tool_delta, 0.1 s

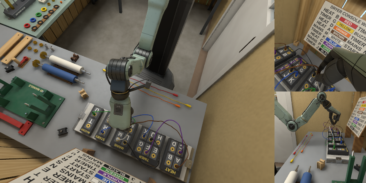R -22 626 120, 14 99 -7, -19 -4 -98, 0, tips 17 42 149, 22 68 151, 8 54 76, -14 52 67. Base. Camera 852, 2 91 41, 100 -2 0

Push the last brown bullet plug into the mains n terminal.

R491499542503518495499t504519494i503482493m500500500r500500500 B500500500
